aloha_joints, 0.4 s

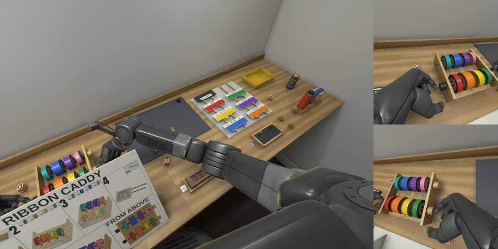R joints 45 -1 -58 65 57 -60 58, 440 183 71, -51 60 -61, 84 21 -50, 22, tips 15 21 125, 15 72 125, 6 43 74, -10 40 66, -21 39 59. L joints 40 83 -79 90 138 -23 -6, 382 418 64, -4 -67 -74, -94 -23 26, 19, tips 15 -23 124, 15 -70 126, 7 -43 74, -10 -40 66, -21 -39 60. Torso joints 380. Base. Head -20 50. Camera 64 -22 668, 60 -22 -77, -34 -94 0
[0.706, 1.452, -1.384, 1.566, 2.415, -0.397, -0.107, 0.19, 0.015, -0.023, 0.124, 0.015, -0.070, 0.126, 0.007, -0.043, 0.074, -0.010, -0.040, 0.066, -0.021, -0.039, 0.060, 0.781, -0.026, -1.006, 1.126, 0.989, -1.054, 1.006, 0.23, 0.015, 0.021, 0.125, 0.015, 0.072, 0.125, 0.006, 0.043, 0.074, -0.010, 0.040, 0.066, -0.021, 0.039, 0.059, 0.380, 0.000, 0.000, 0.000, -0.351, 0.873]

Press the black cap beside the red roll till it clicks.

[0.704, 1.457, -1.384, 1.573, 2.417, -0.396, -0.108, 0.19, 0.015, -0.023, 0.124, 0.015, -0.070, 0.126, 0.007, -0.043, 0.074, -0.010, -0.040, 0.066, -0.021, -0.039, 0.059, 0.781, -0.024, -1.006, 1.128, 0.988, -1.055, 1.006, 0.22, 0.015, 0.021, 0.125, 0.015, 0.072, 0.125, 0.006, 0.044, 0.074, -0.010, 0.040, 0.066, -0.021, 0.039, 0.060, 0.380, 0.000, 0.000, 0.000, -0.350, 0.872]
